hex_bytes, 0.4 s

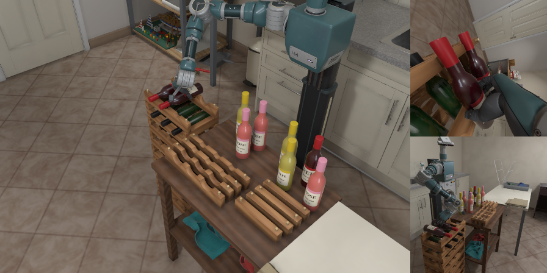R -104 1081 1524, 36 85 37, -71 0 70, 52, tips 22 13 127, 26 80 127, 3 79 125, -16 70 120, -29 90 109. Base. Camera 1146, -1 67 74, 100 1 0

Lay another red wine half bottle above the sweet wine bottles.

8318008448008008009E7800800800800800800800800800800800800800800800800800800
